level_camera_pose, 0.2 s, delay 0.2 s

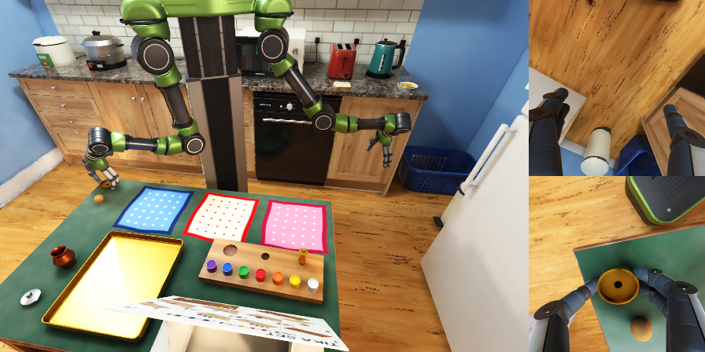R -673 718 834, 0 100 0, 97 0 -25, 45, tips 0 -31 145, 12 30 146, -12 32 146. L 580 762 1095, 0 100 0, -32 0 95, 126, tips 0 75 145, 12 -74 147, -12 -74 147. Base. Camera 1534, 0 63 78, 100 0 0
R332679458500600500597500475045t500500500i500500500m500500500 L645691524500600500468500595126t500500500i500500500m500500500 B500500500

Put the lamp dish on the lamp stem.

R332676458500600500597500475030t500514497i500487497m500488497
